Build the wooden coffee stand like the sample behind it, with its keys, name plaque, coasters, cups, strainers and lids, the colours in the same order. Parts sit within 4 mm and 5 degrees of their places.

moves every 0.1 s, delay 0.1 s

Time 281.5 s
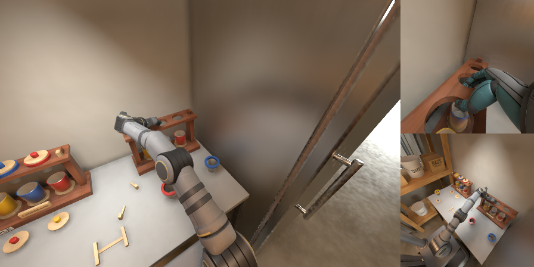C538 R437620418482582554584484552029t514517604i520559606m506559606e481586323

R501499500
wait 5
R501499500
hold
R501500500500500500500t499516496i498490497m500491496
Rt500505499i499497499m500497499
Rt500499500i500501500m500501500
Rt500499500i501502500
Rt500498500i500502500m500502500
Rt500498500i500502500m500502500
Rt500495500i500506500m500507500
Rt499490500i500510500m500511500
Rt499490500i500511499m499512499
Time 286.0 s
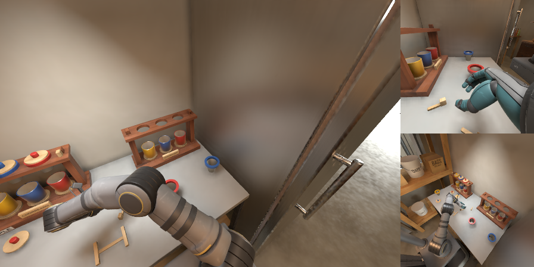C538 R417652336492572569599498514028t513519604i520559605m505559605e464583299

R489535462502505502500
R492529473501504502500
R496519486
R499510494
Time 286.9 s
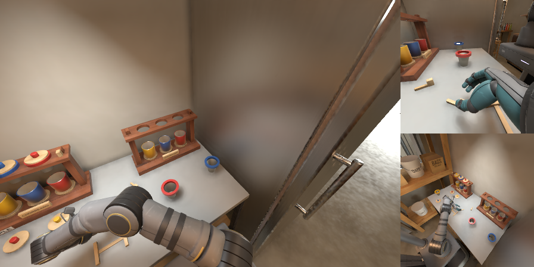C538 R413663325494571570600500508028t513519604i520559605m505559605e458593295

R500513501
R501518501
R501518501
R501516502500501500500
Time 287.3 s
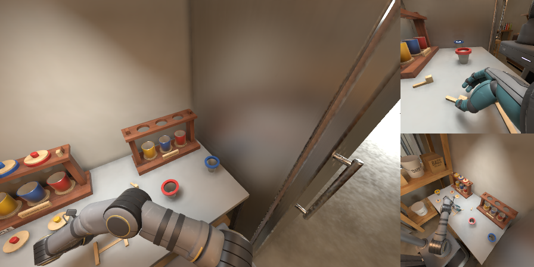C538 R413668325494571570600500508028t513519604i520559605m505559605e457596295

R501514502
R501511502
R501509501
hold
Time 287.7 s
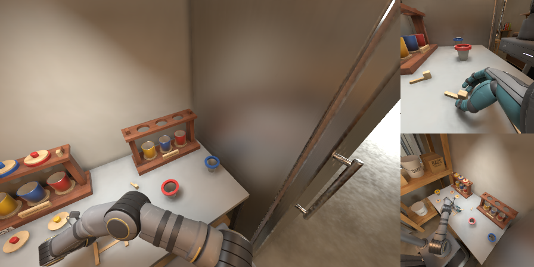C538 R414672326495571570600500508028t513519604i520559605m505559605e456599295

R500503500
hold
R501501500
hold
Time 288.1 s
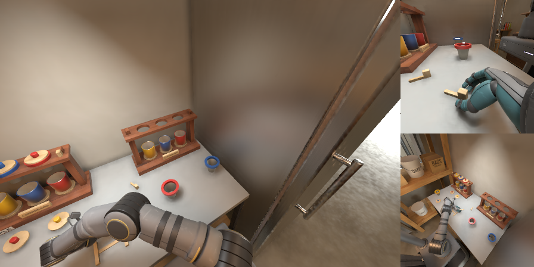C538 R413673325495571570600500508028t513519604i520559605m505559605e455599295

R501500501t500503500i500499500m500497500
Rt500505500i500497500m500495500
Rm500495500
Rt500504500i500497500m500495500
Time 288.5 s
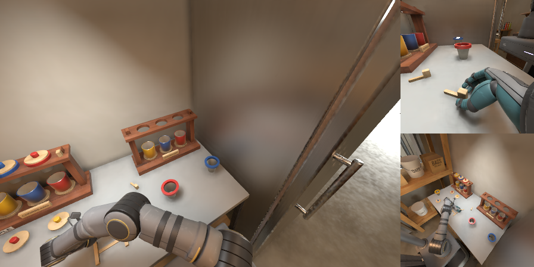C538 R413673326495571570600500508021t513522604i520557605m505555605e455599295

Rt500504500i500497500m500495500
Ri500497500m500495500
Rt500503501i500497501m500495500
Rt499503500i500497500m500496499
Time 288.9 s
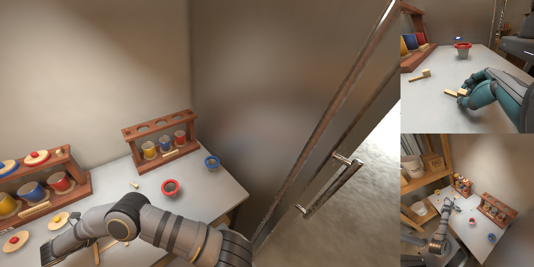C538 R413673326495571570600500508014t513526605i520554605m505550606e455599295

Rt499499500i500496500m500500499
Ri500495500
hold
Rt500502500
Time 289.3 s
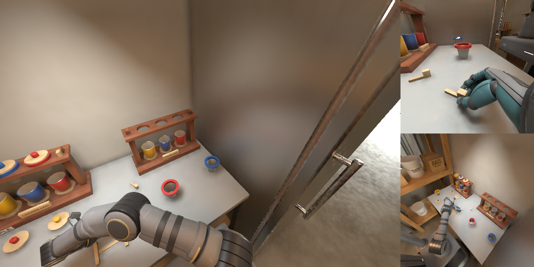C538 R413673326495571570600500508013t513524605i520550606m505550605e455599295

Rt500506499i500499499m500498500
Rt501511497i499498498m500496499
Rt501512496i499496498m500495498
hold
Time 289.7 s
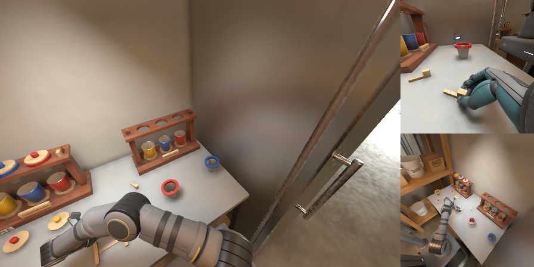C538 R413673325495571570600500508010t513527604i520550605m506550605e455599295

Rt501510497i499494498m499495498
hold
hold
R501490501
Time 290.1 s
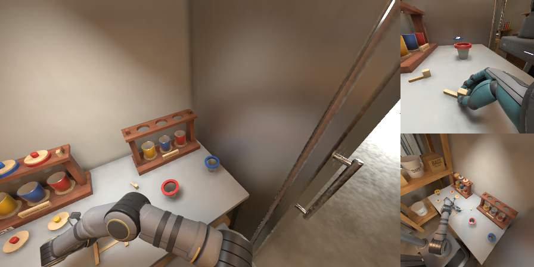C538 R413673326495571570600500508010t513527604i520550605m505550605e455599295

R500479503
R500465513500497500500
R499455525501495500500
R500450536502492500500
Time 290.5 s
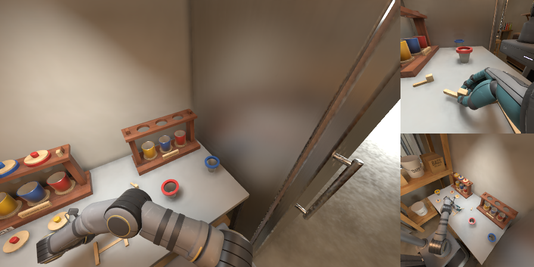C538 R413664329493571570599500510010t513527604i520550605m505549605e458593297

R502449542503491500500
R504449544504490500500
R507448544505490500500
R509447543505489500500
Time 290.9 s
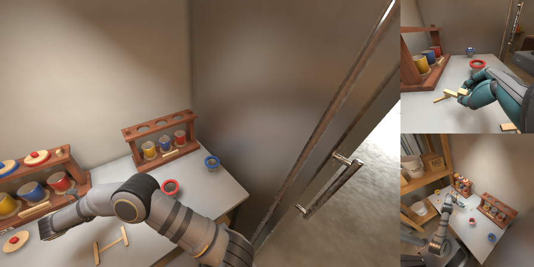C538 R414648342485568572598500521010t513527604i520550605m505549605e465582300

R511447542504489500500
R512446541503489500500
R513446541501489500500t500510498i499495499m500494498
R514446541499489500500
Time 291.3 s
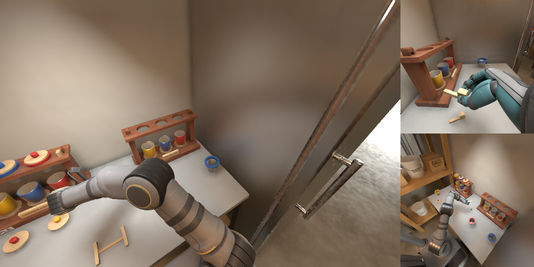C538 R417630356476566572595499533010t513527604i520550605m505549605e475571301

R514447543497489499500
R514450545496488499500
R512454549496488499500
R508466553496488499500
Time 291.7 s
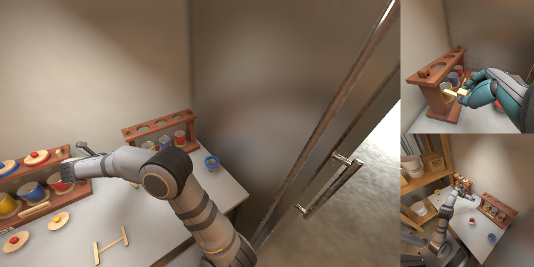C538 R420614370468569565589499545010t513527605i520550605m505549605e485564302

R503480554497489499500
R499497546498492499500
R497509533
R497511519
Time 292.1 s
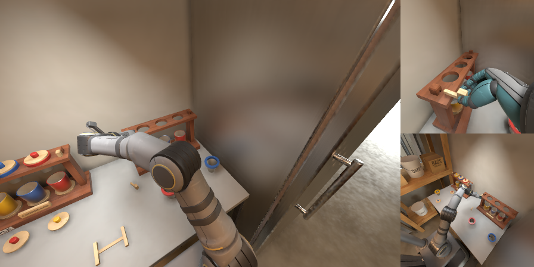C538 R421611384463571559585500553010t513527605i520550605m505549605e486565307

R499508508
R500503503
hold
hold
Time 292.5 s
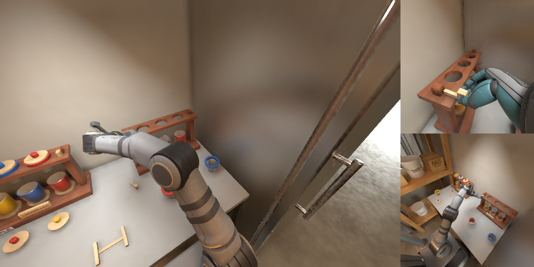C538 R420613387462571559584500554010t513527605i520550605m505549605e485567308

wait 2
R500501501498499499500
R500502503496499498500
R499503504495499497500
R499503505495499497500t499510497i500496499m500494497
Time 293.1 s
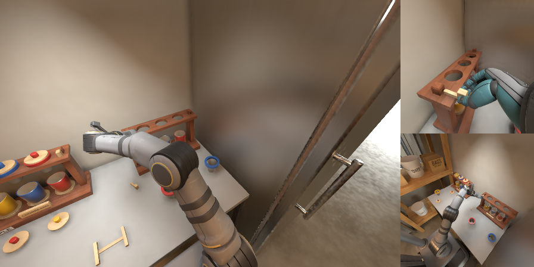C538 R420613387463574557584500554010t513527605i520550605m505549605e485568309

R498503505
R498501505499499500500
R498500505
R497499505
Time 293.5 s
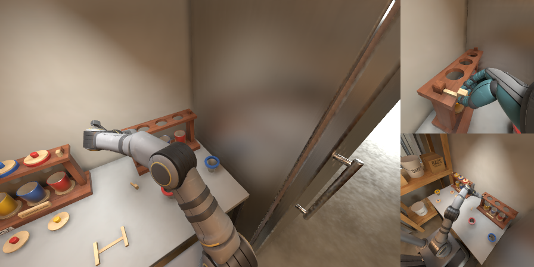C538 R419614388463575555583500555010t512527605i520549605m506549605e484569310

R497499506
R497499505
R500499502
R503500498
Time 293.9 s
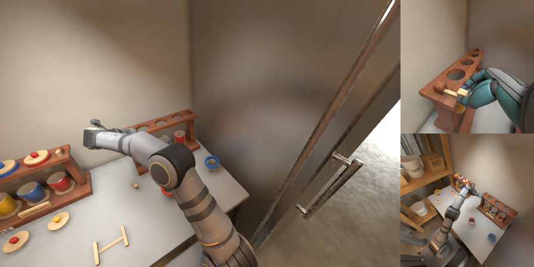C538 R418614390463575555583500555010t512527605i520549605m506549605e483570311

R505501494t501511497
R505501493
hold
hold
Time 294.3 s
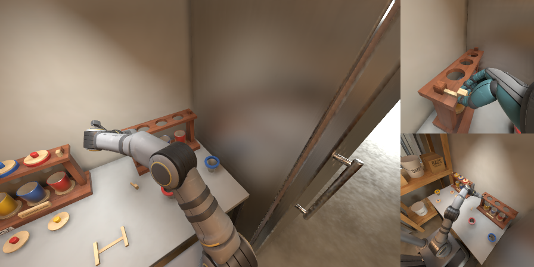C538 R419614388463575555583500555010t512527605i520549605m506549605e484568310

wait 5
Rt500505498i500498499m500497498
Rt501500500i500499500m500499500
Rt500499500i500501500m500501500
Rt500499500i500502500m500502500
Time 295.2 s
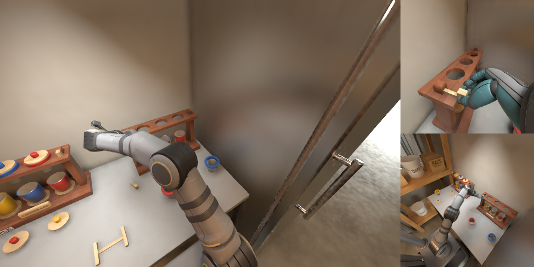C538 R420614388463575555583500555012t513526605i521550606m506550605e485568309

Rt499498500i500503500m500503500
Rt500497500i500503500m500503500
Rt500493500i500508500m500508500
hold
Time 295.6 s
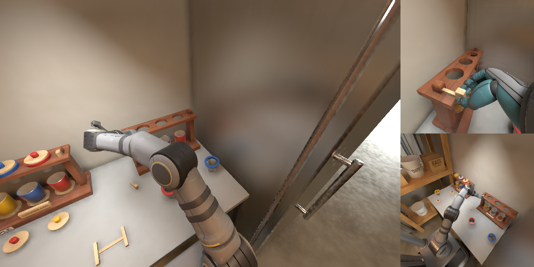C538 R420614388463575555583500555017t513523605i520553606m506553605e485568310

Rt500496500
hold
hold
Rt500500499
R501494500
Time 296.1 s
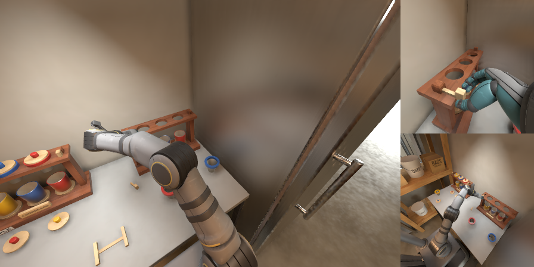C538 R420614388463575555583500555028t513518605i520559605m506559605e485568310

R501485500
R502476499500498499500
R505472497500493496500
R509472494500488493500t500495500i500506500m500506500
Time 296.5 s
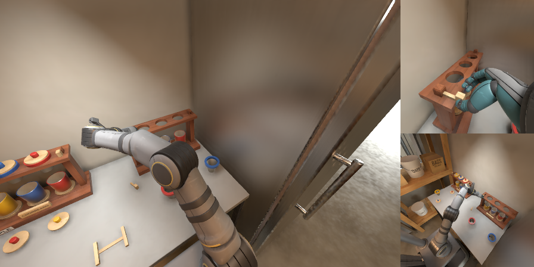C538 R420608387463576554582499557028t513519604i520559605m506559605e486567308

R513473490500483491500t500489500i500512500m500512500
R515476488500481489500t500484500i500516500m500517500
R516479487501479488500t500481500i499518500m499518500
R515482487501479488500t500481500i499515500m499519500
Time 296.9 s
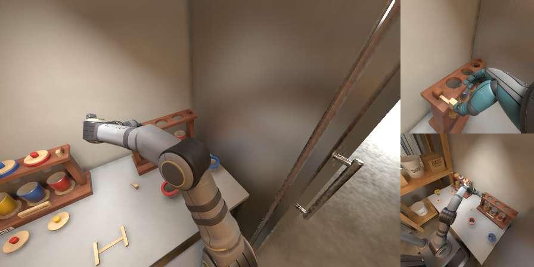C538 R424600383462580547568491572058t512504604i520575606m506575605e494560303

R514484488501479488500t500485499i500514499m500515500
R513486489501479488500
R511487491501479488500
R509489493501478489500
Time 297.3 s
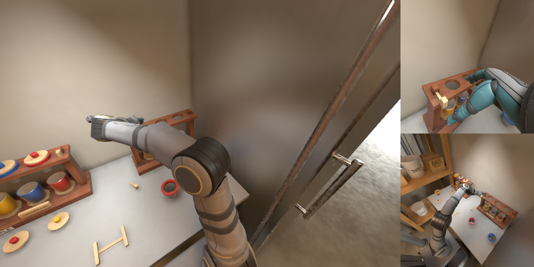C538 R428596379462584539547482586081t512490603i520588605m506589605e501554296

R507490495501478489500
R506491497501478489500
R504492498501478489500
R502493501500478489500
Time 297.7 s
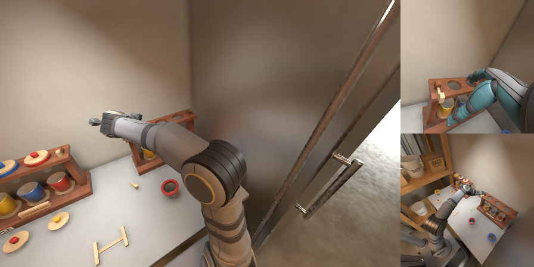C538 R430593377465588530522476595081t512489603i520589604m506590605e506552291

R500495503499479489500
R496497507499479488500
R493500511498479488500
R488504516497479487500
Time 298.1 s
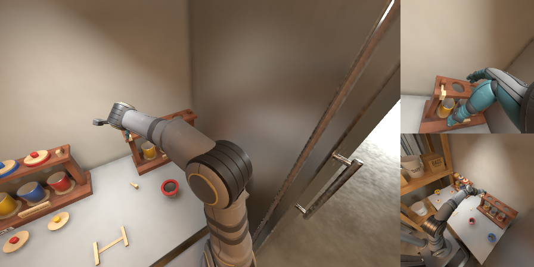C538 R429592378470593522496476597081t512489603i520589604m506590605e507552293

R482508521496480486500
R477513527496480486500
R472519531496481486500
R471524533497481486500
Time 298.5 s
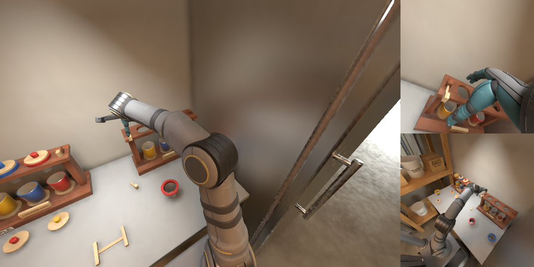C538 R423595386482598512471483594081t512489603i520589604m506590605e502559307

R472529533498481486500
R477530527499483488500
R485529519499486491500
R492522510500490495500
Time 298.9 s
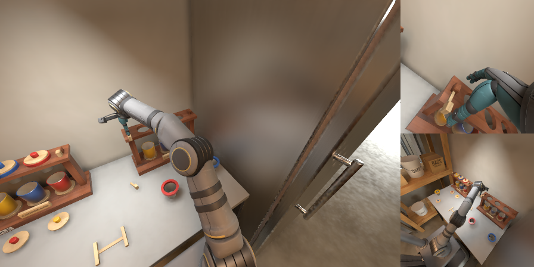C538 R415605394494600507451491587081t512489603i520589604m506590605e493572320

hold
hold
hold
R500500501500500500500
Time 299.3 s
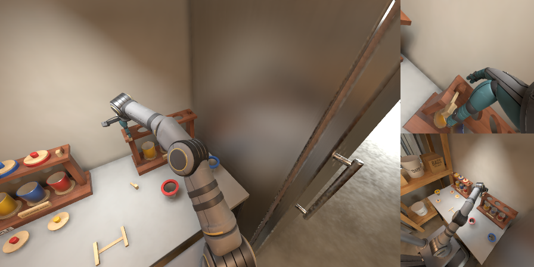C538 R414608395496600507447492584081t512489603i520589604m506590605e492574321

hold
hold
hold
R501505500
R500511500499500500500
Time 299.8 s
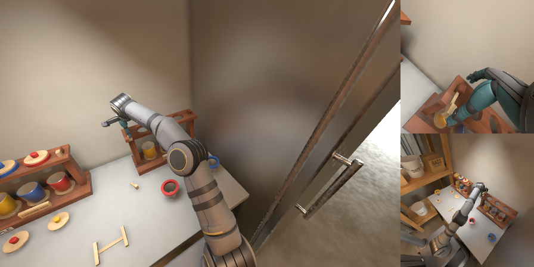C538 R414608396496600507447492584081t512489603i520589604m506590605e492575321

R500514501
R500513501
R500509501
R500505500t500502501i500495501m500497500
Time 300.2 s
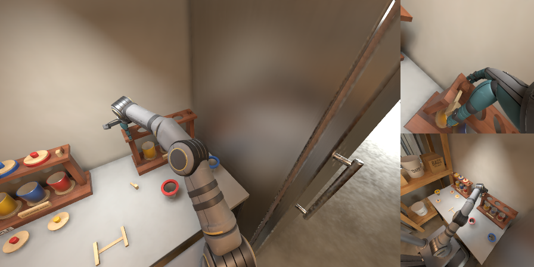C538 R414613396496600506447493585081t512489603i520589604m506590605e492575322

Rt500508501i500489501m500492500
R500501501t500504501i500486501m500488500
Rt501500500i500497500m500488500
R500501502t501506503m500501500
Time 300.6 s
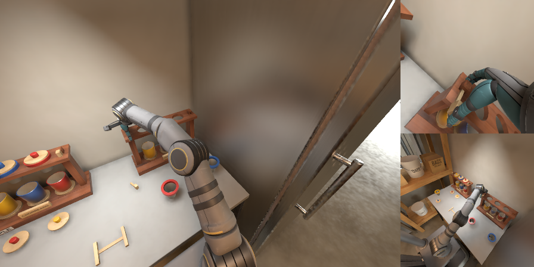C538 R414613396496600506447493585080t512489602i521581605m506582605e492575322

R500501502501500500500t501520505i499496502m500498501
R499501502501500501500t500533504i499488502m500492500
R499501501502500501500t500539501i499480501m499483499
R500502502502500502500t500533500i499479501m499482499
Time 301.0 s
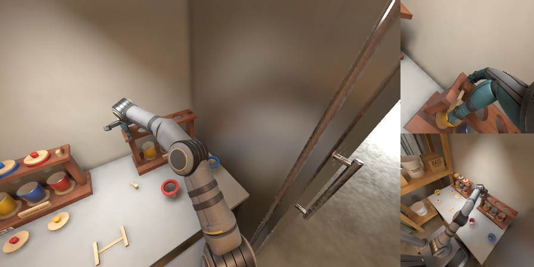C538 R413613396496600506447492585067t513502606i520581606m506582606e492575322

R500502501503500502500t501526498i499478499m499481498
R500502501503500502500t502522495i499481498m500484497
R500502501t502519494i499484497
R500503501502500501500t503522492i499483496m500486497
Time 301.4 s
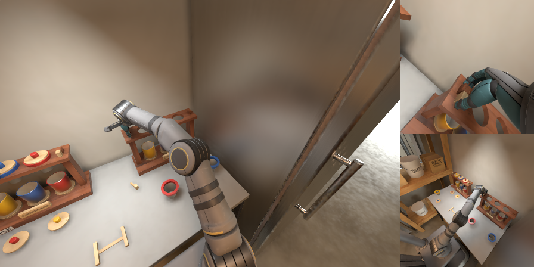C538 R413614397494599510447488584039t512516607i520567606m505568605e493574322

R500502502502500501500t503524491i499483496m500486497
R500502501502500501500t503530489i498475494m499479495
R500501502t503531489
R500501502501500501500t504535487i497476494m499480495
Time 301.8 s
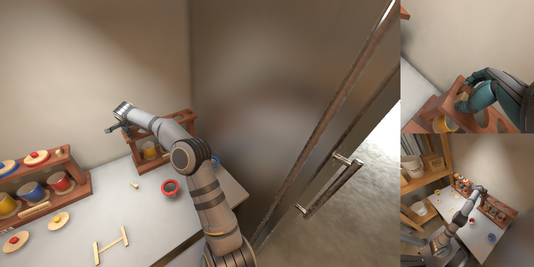C538 R413614397492599512447486584038t511513605i520564605m505564604e493573321

Rt505537487i498478494m500482495
R500502501t505536488i498481495m500485496
R500502501t504532491i499482496m500486497
R499502501t501506500i499498500m499497500
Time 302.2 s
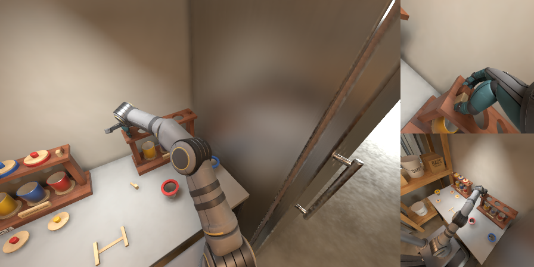C538 R413614398492599513448485584038t511513605i521563606m506563605e493573321

R499502502t502507500
Rt502508500i499496499m499496500
Rt502510499m500495499
Rt502512499i499494499m500496499
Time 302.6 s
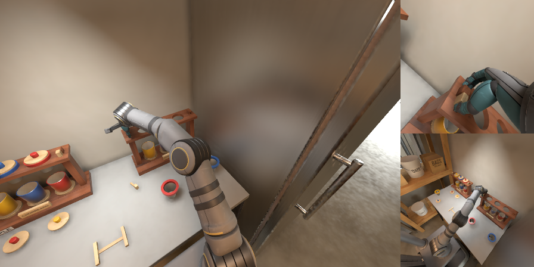C538 R412614398492599513448485584040t512512605i520564606m505564606e493574322

Rt502520496i499489498m500491497
Rt503531491i498484496m499486495
Rt504539486i498479494m499481493
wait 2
Rt504536488i498480495m500482494
Rt504532490i498482496m500485495
Rt503528492i498485497m500487496
Rt503524494i499487497m499489497
Rt502521496i499488498m499490498
Rt501511498i500494499m500495499
Rt500501500i499500500m501500500
Rt500499500i500501500m500501500
Rt500499500i500501500m500501500
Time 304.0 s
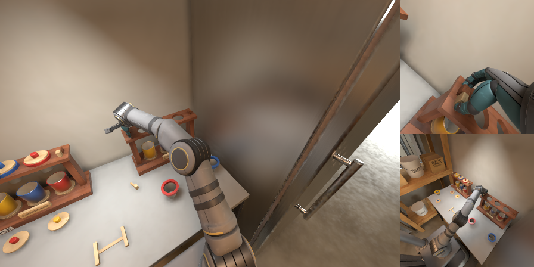C538 R412614398492599513448485584042t511511605i520566606m506566605e493574322

Rt500498500i500502500m500502500
Rt500498500i500502500m500502500
Rt501492500i500508500m500509500
Rt501490499i499513499m500514499
Rt501492500i499514499m500515499
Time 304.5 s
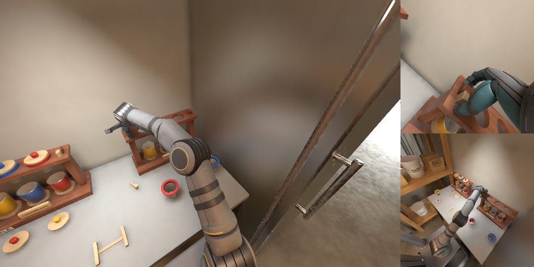C538 R412615398492599513448485584056t512506605i520574606m506574605e493574322

Ri500505500m500506500
Ri500498500m500498500
Rm500495500
Rt500501500m500496500
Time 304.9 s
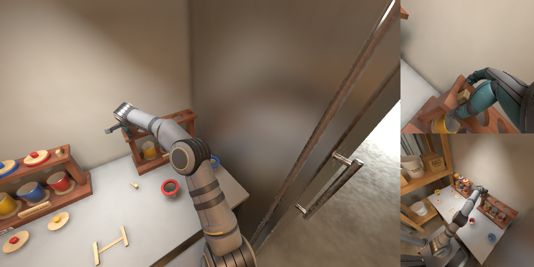C538 R412615398492599513448485584065t512501605i520578605m506579605e493574322

hold
R501495499
R502488498
R502480494500503502500t500504500i500494500m500494500e500491491
R500475488499506505500t500510500i500488500m500489500e500486487
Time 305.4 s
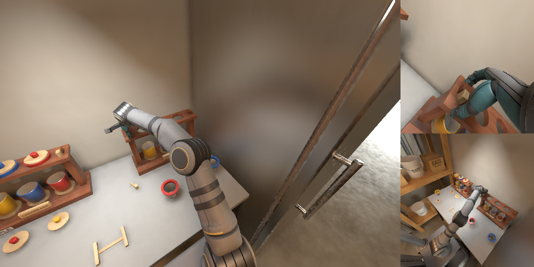C538 R413613398492599513448485584062t512502605i520577605m506577605e493573321

R495478481498510508500t500511500i500488500m500488500
R489485474498514511500t500511500i500488500m500488500
R485496470498516512500t500510500i500495500m500495500
R484505469498517513500t500503500i500495500m500495500
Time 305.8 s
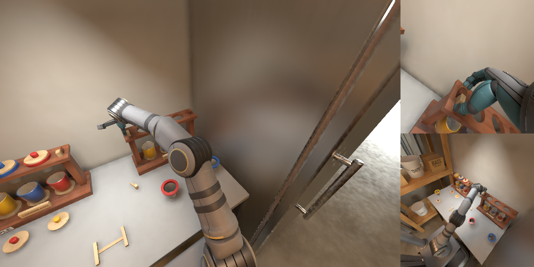C538 R410606391484598512459482590037t512513605i520563605m506563605e493567315

R486512470498516512500t500503500
R490516472498516512500t500502499
R493519474498515512500t501513497i500493498m500494498
R497521476498515512500t500503500i500499500m500499500
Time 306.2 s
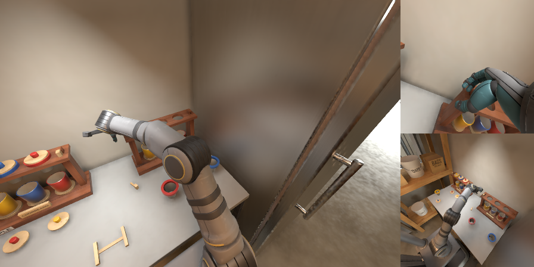C538 R405610382474595514479480596029t512518604i520560605m506560605e492563308

R499523478497515512500t501510498i500495499m500495499
R501525479497515512500t500495501i500503501m500502501
R503526480498515512500
R506528481498514512500i500504501
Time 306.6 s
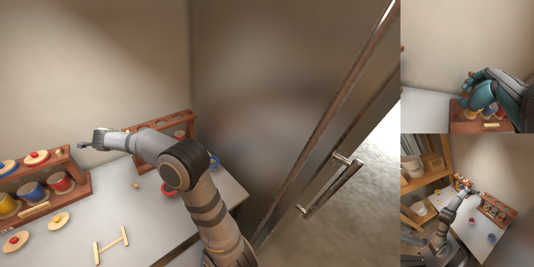C538 R404618374464592517498481598021t513524603i520557605m506557604e490561302

R508529483498514511500
R510530484498514511500
R512531485498514511500
R515532486498514512500
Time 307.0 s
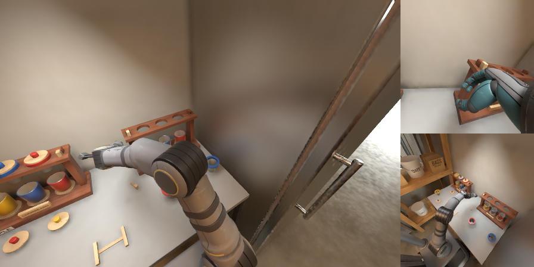C538 R407627369456587522516483597028t513519604i520560606m506559605e489560299

R517534487498515512500
R518536489498515512500
R519538490498515512500
R520540491498515513500
